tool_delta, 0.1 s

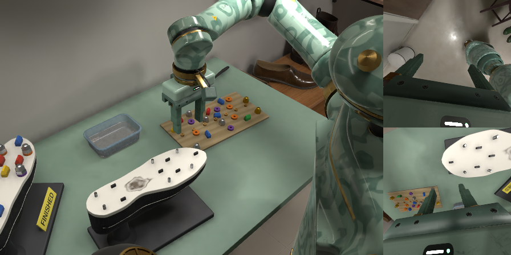R 4 573 679, 0 100 -1, -76 0 -65, 55. L 42 487 -128, 0 100 0, 23 0 97, 110. Base. Camera 787, 1 66 75, 100 -2 0

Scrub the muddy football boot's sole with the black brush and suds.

R464457512500500518500 L500500500500500500500 B500500500
